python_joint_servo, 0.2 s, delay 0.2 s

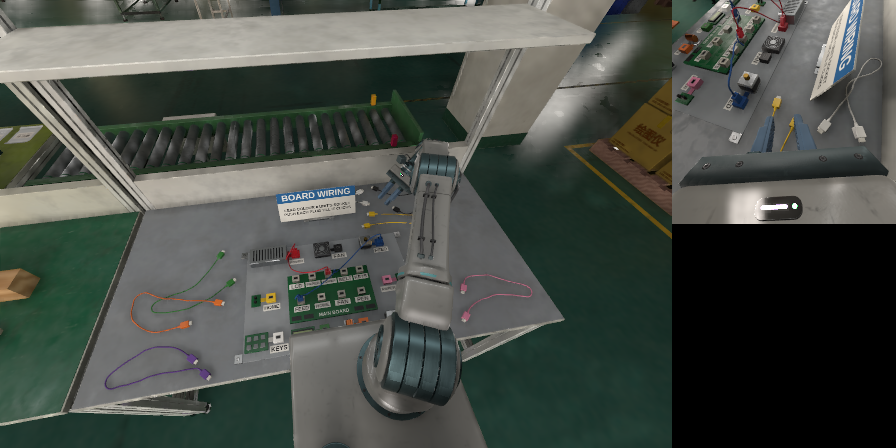R joints 24 77 -4 46 33 97 33, 623 -147 95, -29 68 -67, 92 39 0, 27. Torso joints 599. Base. Camera -2 138 803, 60 -10 -79, -16 -99 0
arm.servo_j([0.417, 1.339, -0.072, 0.795, 0.578, 1.693, 0.570])
arm.gripper.move(0.027)
torso.move(0.599)
base.move(0.000, 0.000, 0.000)

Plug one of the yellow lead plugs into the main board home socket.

arm.servo_j([0.490, 1.352, -0.042, 0.867, 0.693, 1.606, 0.652])
